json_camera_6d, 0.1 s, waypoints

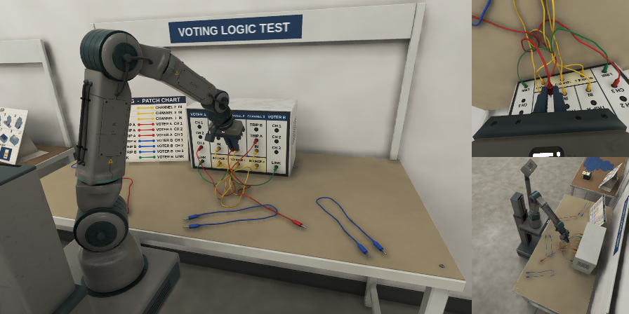R -7 -37 1070, 25 61 75, -90 -14 42, 11. Base. Camera 544, -4 -92 -39
{"arm": {"position": [-0.007, -0.037, 1.070], "rotation": [-0.360, 0.778, -0.514, -0.898, -0.139, 0.418], "gripper": 0.011}, "base": [0.000, 0.000, 0.000]}

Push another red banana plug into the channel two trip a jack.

{"arm": {"position": [-0.014, -0.055, 1.126], "rotation": [-0.229, 0.797, -0.559, -0.958, -0.083, 0.274], "gripper": 0.000}, "base": [0.000, 0.000, 0.001]}
